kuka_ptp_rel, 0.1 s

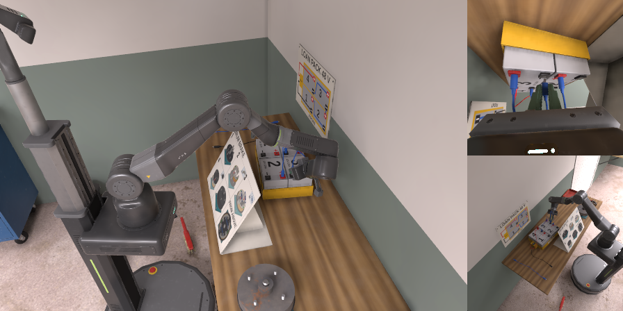R joints -8 66 47 48 92 59, 642 206 136, -39 69 -61, -87 -50 -1, 12. Torso joints 523. Base. Camera 525 -834 1013, -9 79 -61, 100 7 -6

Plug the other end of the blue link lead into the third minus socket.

PTP_REL {A1 -0.03, A2 0.27, A3 0.05, A4 0.00, A5 -0.23, A6 -0.22}
GRIP(0.2)
